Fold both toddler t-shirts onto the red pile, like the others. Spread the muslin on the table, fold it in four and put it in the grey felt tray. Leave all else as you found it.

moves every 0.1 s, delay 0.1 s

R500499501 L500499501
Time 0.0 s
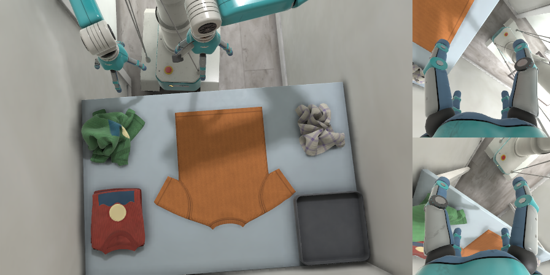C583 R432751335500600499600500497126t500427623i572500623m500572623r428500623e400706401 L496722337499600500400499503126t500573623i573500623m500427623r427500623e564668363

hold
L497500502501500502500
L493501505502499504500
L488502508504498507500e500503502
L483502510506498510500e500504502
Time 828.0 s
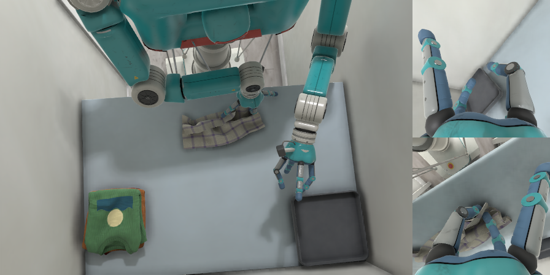C583 R536779312511598484537481409002t500494624i596500609m500510624r404500609e458731314 L556726244484534408401500517034t500524623i590500614m500476623r404500608e590739353

Rt500506499m500494499
Rt500506499m500492501
Rm500491501
Rt500510494m500484493
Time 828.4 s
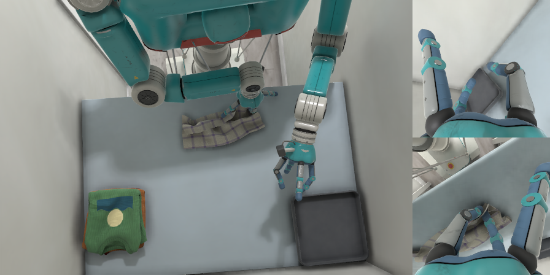C583 R536779312511598484537481409000t500496625i596500609m500509628r404500609e458731314 L556726244484534408401500517034t500524623i590500614m500476623r404500608e590739353

Rt500524483i498500502m500466471r502500502
Rt500534470i496500504m500455448r505500504
Rt500536466i493500506m500454442r507500506
Rt500533468m500454444
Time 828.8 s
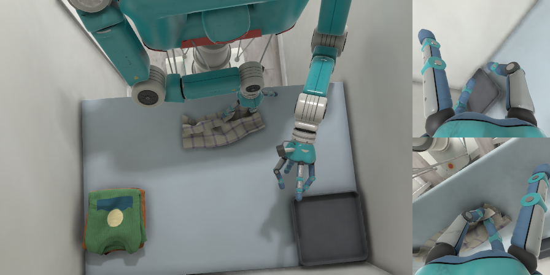C583 R536779312511598484537481409000t500501623i593500611m500507626r407500611e458731314 L556726244484534408401500517034t500524623i590500614m500476623r404500608e590739353

R500499500i494500504m500454445r505500504
R500500499i495500504r505500504
hold
Ri495500503
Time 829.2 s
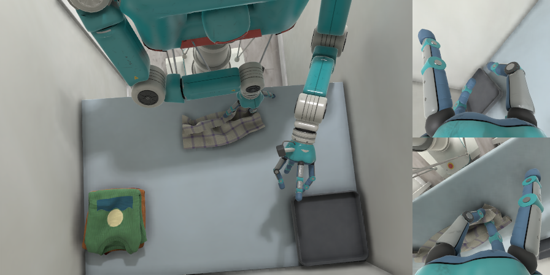C583 R536779311511598484537481409000t500502622i586500617m500508626r414500617e458731314 L556726244484534408401500517034t500524623i590500614m500476623r404500608e590739353

R500499500i497500502
R501499499r501500501
R501500499i498500501
Ri499500501
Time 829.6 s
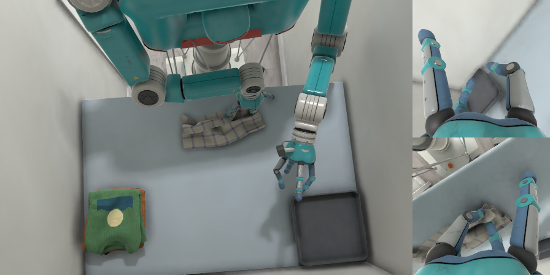C583 R536779311511598484537481409000t500502622i583500619m500508626r415500617e458731314 L556726244484534408401500517034t500524623i590500614m500476623r404500608e590739353

hold
Ri499500500
Ri501500499
hold
Ri498500501
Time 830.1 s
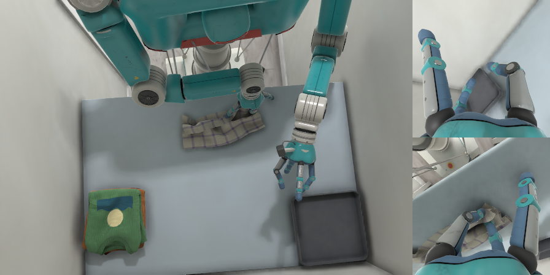C583 R536779311511598484537481409000t500502622i581500619m500508626r416500618e458731314 L556726244484534408401500517034t500524623i590500614m500476623r404500608e590739353

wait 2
R500496501499500500500i498500501
R499493500498500499500i498500501
R499489500495500497500
R499486499493500496500
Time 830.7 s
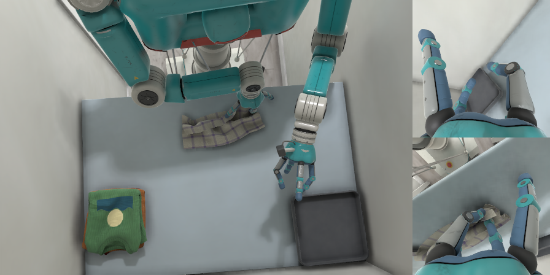C583 R536777311512597480537477410000t500502622i579500621m500508626r416500618e457731314 L556726244484534408401500517034t500524623i590500614m500476623r404500608e590740353

R499483499492500495500i499500500
R498482497491500495500
R497482496491501496500i499500500
R497483495491501496500i497500501
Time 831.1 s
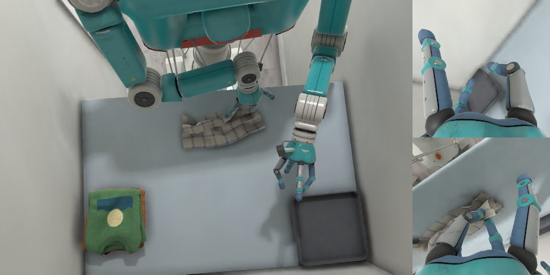C583 R535770309519593468534463413000t500502622i578500621m500508626r416500618e455731312 L556726244484534408402500517034t500524623i590500614m500476623r404500608e590739353

R497485494492500496500
R496486493492500497500i498500501
R497489494494500497500
R498492496496500498500
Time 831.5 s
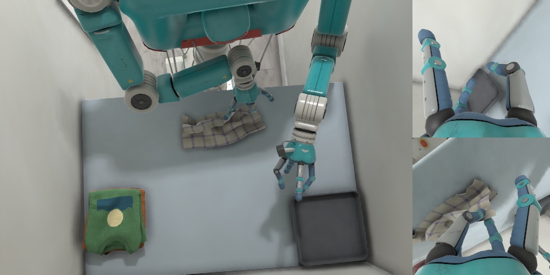C583 R534764306524588458532453418000t500502622i575500622m500508626r416500618e452730310 L556726244484534408402500517034t500524623i590500614m500476623r404500608e590739353

hold
hold
R500499500t500531469
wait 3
R498496497498500499500
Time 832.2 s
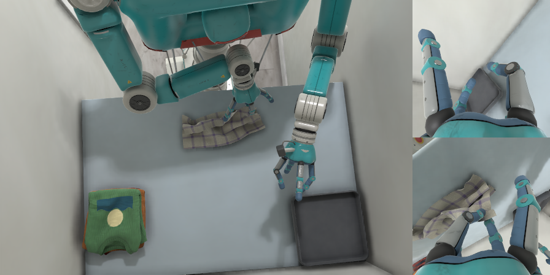C583 R534763305524587457532451419000t500502622i575500622m500508626r416500618e452730310 L556726244484534408401500517034t500524623i590500614m500476623r404500608e590739353

R497492493497501498500e495497493
R495487488495501497500
R493483484493501496500
R491480481492502495500
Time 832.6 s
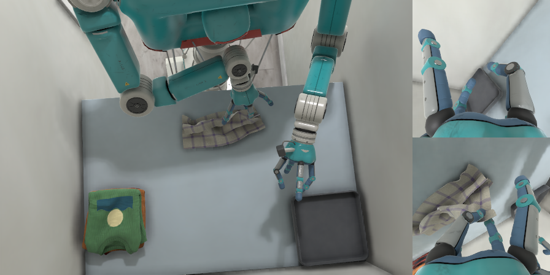C583 R532759300527583451528444422000t500502622i575500622m500508626r416500618e449728306 L556726244484535408401500517034t500524623i590500614m500476623r404500608e590740353

R490479479492502494500
R490478479491502494500
R490477479491502494500
R491476479491502494500e487491487
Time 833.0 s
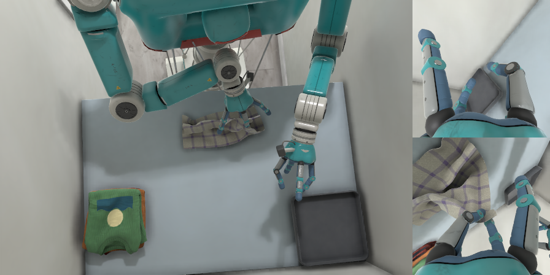C583 R528749291532573440521433429000t500502622i575500622m500508626r416500618e443726302 L556726244484534408402500517034t500524623i590500614m500476623r404500608e590740353

R491476479491502495500
R491477480491502495500
R491476480491502494500
R490476481491502494500
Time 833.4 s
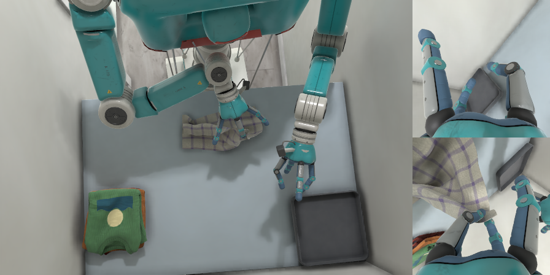C583 R524740282536564432514424437000t500502622i575500622m500508626r416500618e439723298 L556726244484535408402500517034t500524623i590500614m500476623r404500608e590740353

R491476482491501494500
R492476482491501494500e487490490
R491475482491502495500e488489490
R491475482491502495500e489490492
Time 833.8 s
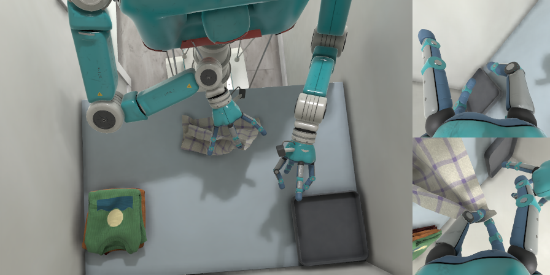C583 R521730274539551423505416447000t500502622i575500622m500508626r416500618e433719294 L556726244484535408402500517034t500524623i590500614m500476623r404500608e590740353

R492474483491502494500e489491493
R491474483493502496500
R491474484495502498500
R492474484496502498500
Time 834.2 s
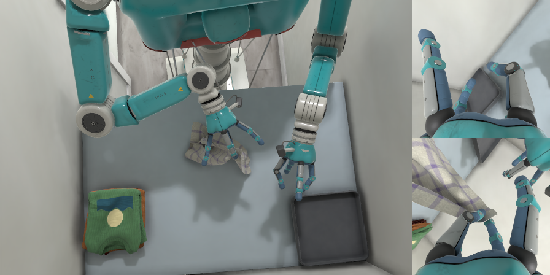C583 R517719266540539417498410456000t500502622i575500622m500508626r416500618e428715291 L556726244484534408401500517034t500524623i590500614m500476623r404500608e590740353

R492473484497501498500
R492473484497501499500e493485490
R492473484497502499500e494483489
R492472485497502498500
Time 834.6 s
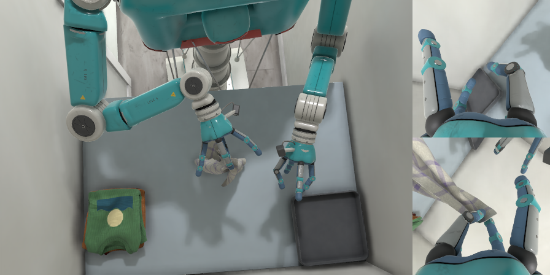C583 R513706258539534414495408461000t500502622i575500622m500508626r416500618e425708286 L556726244484534408402500517034t500524623i590500614m500476623r404500608e590740353

R492472485497501498500
R492472486497501499500
R492471486497502499500
R492471485497502499500
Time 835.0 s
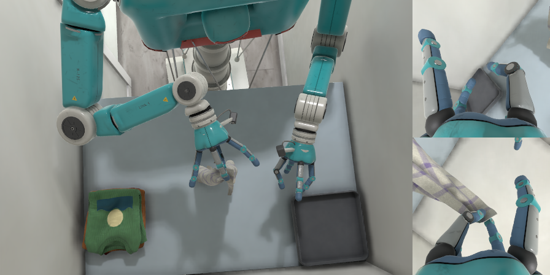C583 R509695251538530412493407465000t500502622i575500622m500508626r416500618e422702283 L556726244484535408401500517034t500524623i590500614m500476623r404500608e590740353

R492471485497501498500e494484493
R492472486497501498500e495482493
R492471487497502499500e495483493
R493470487497502499500e496483493 L500498501
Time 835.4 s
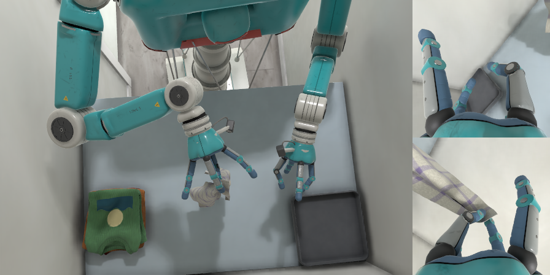C583 R506683245536526410490405469000t500502622i575500622m500508626r416500618e420695280 L556726244484534408402500517034t500524623i590500614m500476623r404500608e590740353

R493470487497501498500
R492470487497501498500
R492470488497502499500
R493469489497502499500
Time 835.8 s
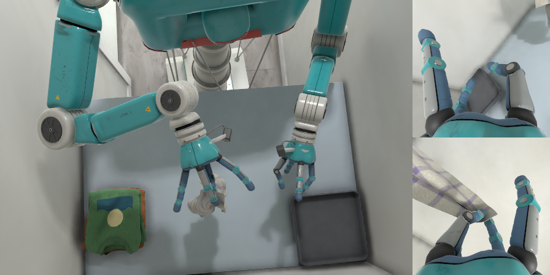C583 R503670239535521409487405473000t500502622i575500622m500508626r416500618e419688277 L556726244484535408402500517034t500524623i590500614m500476623r404500608e590740353

R493469489497501498500
R493469489497501498500
R492469489497502499500e497482496
R494470491497501499500e497481496
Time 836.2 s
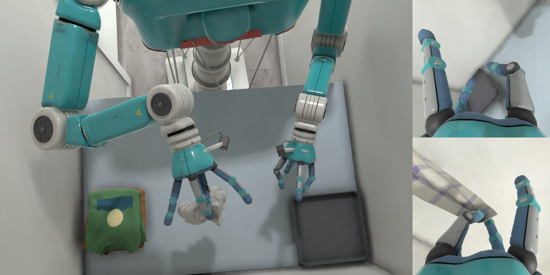C583 R500657234534517407485404477000t500502622i575500622m500508626r416500618e418681276 L556726244484534408402500517034t500524623i590500614m500476623r404500608e590740353

R495474492497501499500
R496480494498501499500
R497486496
R498493499
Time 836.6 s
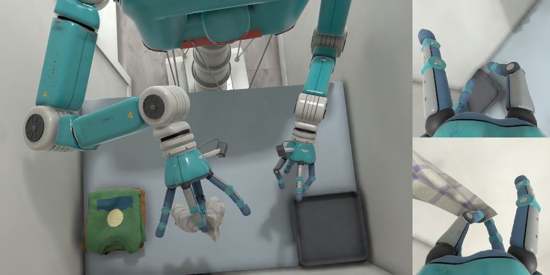C583 R498649231533514407484403480000t500502622i575500622m500508626r416500618e417677275 L556726244484534408402500517034t500524623i590500614m500476623r404500608e590740353

hold
hold
hold
hold
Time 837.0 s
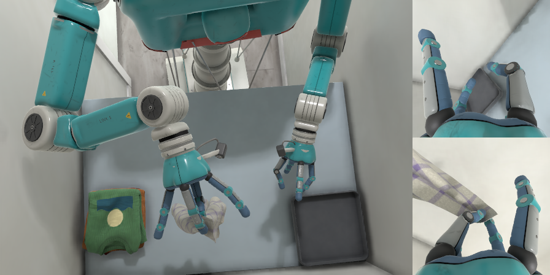C583 R498648230533514407484403480000t500502622i575500622m500508626r416500618e417676275 L556726244484534408401500517034t500524623i590500614m500476623r404500608e590740353

hold
R500498501
hold
hold
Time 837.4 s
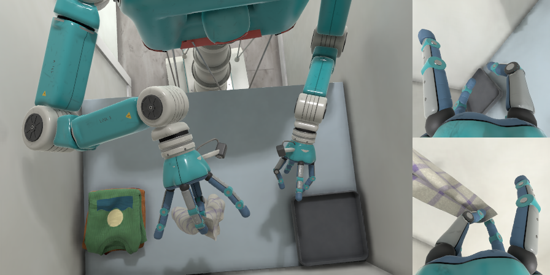C583 R498648230533514407484403480000t500502622i575500622m500508626r416500618e417676275 L556726244484535408401500517034t500524623i590500614m500476623r404500608e590740353

Re507513501
Re517527502
Re524535504
R500499501e528535506
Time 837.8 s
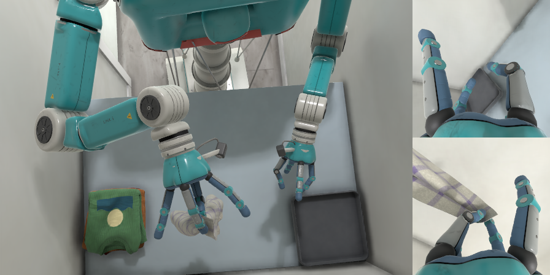C583 R498648230533514407484404480000t500502622i575500622m500508626r416500618e424685275 L556726244484535408401500517034t500524623i590500614m500476623r404500608e590740353

R500499501e531535509
Re532532511
Re533529512
Re535526514
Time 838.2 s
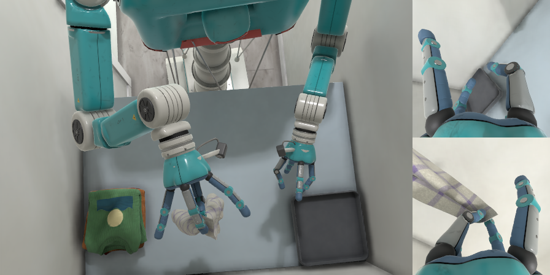C583 R498648230533514407483404480000t500502622i575500622m500508626r416500618e434696278 L556726244484535408401500517034t500524623i590500614m500476623r404500608e590739353

Re536524516
R501498502e537520517
Re538517519
Re527511514
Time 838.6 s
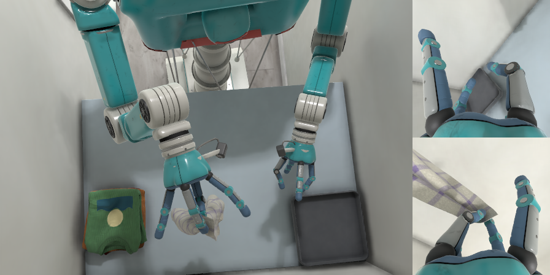C583 R498648230533514407483404480000t500502622i575500622m500508626r416500618e449706285 L556726244484535408401500517034t500524623i590500614m500476623r404500608e590740353

hold
hold
hold
hold
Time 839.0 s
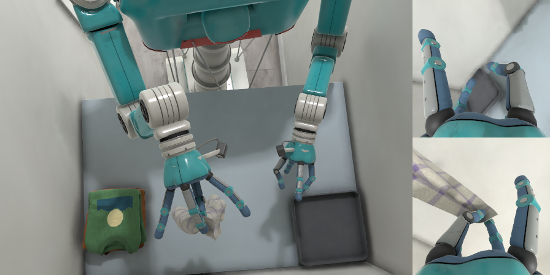C583 R498648230532514406483404480000t500502622i575500622m500508626r416500618e456708288 L556726244484535408402500517034t500524623i590500614m500476623r404500608e590740353

hold
hold
R499499501499499500500 L498497501
R499499501499498500500 L496496502500501500500
R499498501500496500500 L493493503500502501500
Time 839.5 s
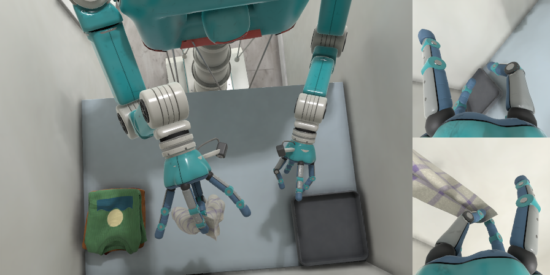C583 R498648230533513407484403480000t500502622i575500622m500508626r416500618e455709288 L556725244484534408402500517034t500524623i590500614m500476623r404500608e590740353

R499498501500494500500 L491491504500503502500
R498498501500493500500 L489490504499504502500
R497498501500492500500 L487489504499504502500
R497498500500492500500t500530470 L487488504500504501500
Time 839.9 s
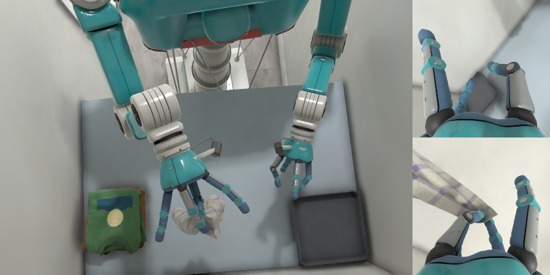C583 R498648231542514410486403478000t500502622i575500622m500508626r416500618e453709288 L552722246478533408402498522034t500524623i590500614m500476623r404500608e590739352

R498498500500492500500 L487488505500504501500e503497494
R498499501500492500500 L488489505500504502500
R498498501500492499500 L488488504499504502500
R498498501499492499500 L487489504500504502500
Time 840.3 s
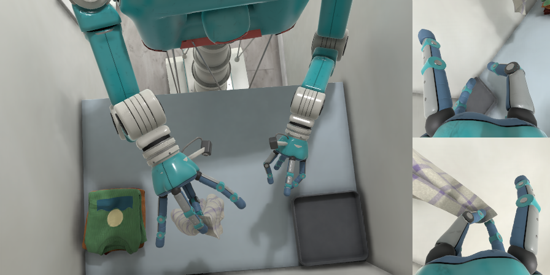C583 R497648231552514416488403477000t500503622i575500622m500508626r416500618e450709288 L546718247472533410404496528034t500524623i590500614m500476623r404500608e590738349

R498498501499493500500 L488489504500504502500
R498498501500493500500 L488488505500504502500
R499498501500492500500 L488488505499504502500
R498498501500492500500 L487489504499504502500
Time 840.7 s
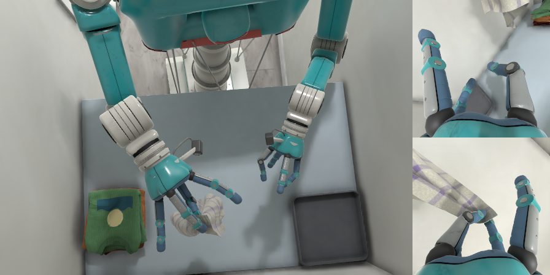C583 R496647231560513421490403476000t500503621i575500622m500508626r416500618e448709287 L541714249467532411406493533034t500524623i590500614m500476623r404500608e589738347

R497498501500492500500 L487489504500504502500
R498498501500492500500 L488488504500504502500
R498498501500492500500 L488488504500504502500
R499498501500492500500 L488489505500504501500
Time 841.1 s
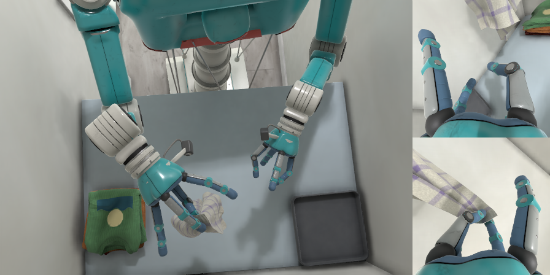C583 R496647231570514430494403475000t500503621i575500622m500509626r416500618e445709286 L535709250460530414408490539034t500524623i590500614m500476623r404500608e587737344

R498498500500492500500 L488489505500504501500
R498498500500492500500 L487488505499504502500
R498498501499492500500 L487488504499504502500
R498498501499493500500 L489490504500504502500e500497493
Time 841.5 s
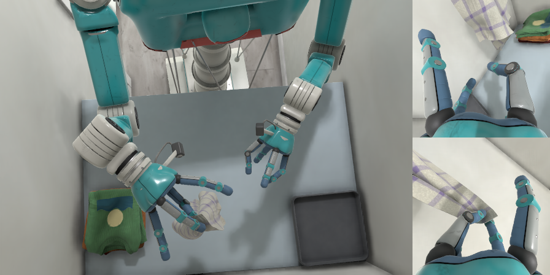C583 R495647231577514438496404474000t500503621i575500622m500509626r416500618e443708285 L530705252455529416411489544034t500524623i590500614m500476623r404500608e586736342

R498498501500494500500 L490491504500503501500e501497493
R499498501500495500500 L493492503500502501500e500498495
R500498501500497500500 L495494502500502501500e499499498
hold
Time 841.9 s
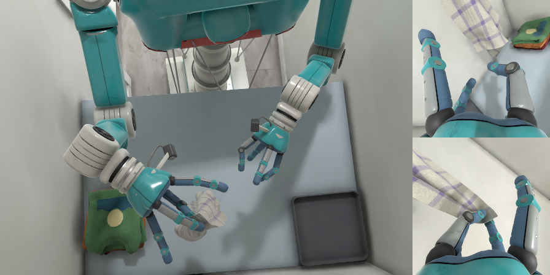C583 R495647231583514446499403474000t500503621i575500622m500509626r416500618e442707285 L525701253450528418413487548034t500524623i590500614m500476623r404500608e586735339

R500499502500499500500
L500499501
hold
hold
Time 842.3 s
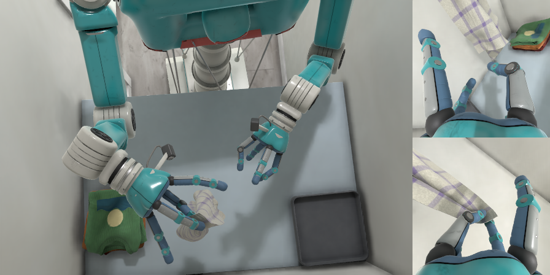C583 R495647231583514447499403474000t500503621i575500622m500509626r416500618e441707285 L525701253449528418414487549034t500524623i590500614m500476623r404500608e585735339

R500498501
Rm500452444
hold
hold
hold
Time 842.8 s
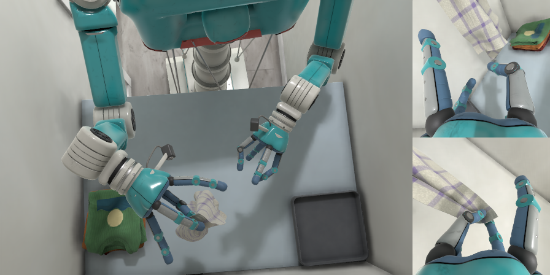C583 R495647231583514447499403474000t500503621i575500622m500509626r416500618e441707285 L525701253449528418414487549034t500524623i590500614m500476623r404500608e585735339

hold
hold
hold
hold
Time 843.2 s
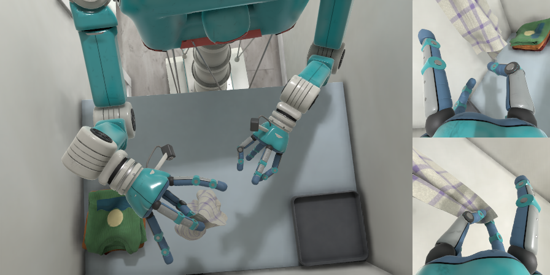C583 R495647231583514447499403474000t500503621i575500622m500509626r416500618e441707285 L525701253449528418414487549034t500524623i590500614m500476623r404500608e585735339

hold
hold
hold
hold
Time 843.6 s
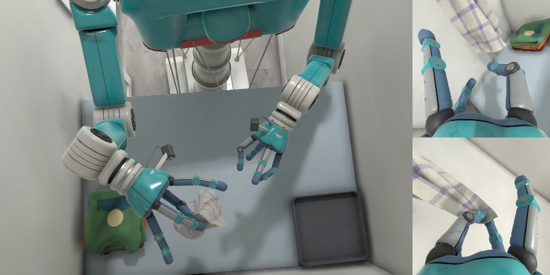C583 R495647231583514447499403474000t500503621i575500622m500509627r416500618e441707285 L525701253449528418414487549034t500524623i590500614m500476623r404500608e585735339

hold
hold
Rt500529471
hold
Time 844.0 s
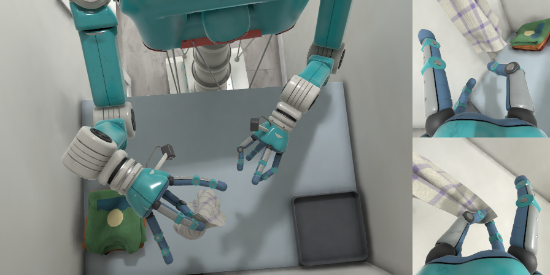C583 R495647231583514447499403474000t500504621i575500622m500509627r416500618e441707285 L525701253449528418414487549034t500524623i590500614m500476623r404500608e585735339

hold
hold
hold
hold
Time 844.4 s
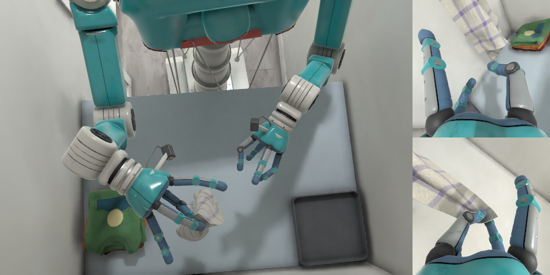C583 R495647231583514447499403474000t500504621i575500622m500509627r416500618e441707285 L525701253449528418414487549034t500524623i590500614m500476623r404500608e585735339

hold
hold
Rm500452443
hold
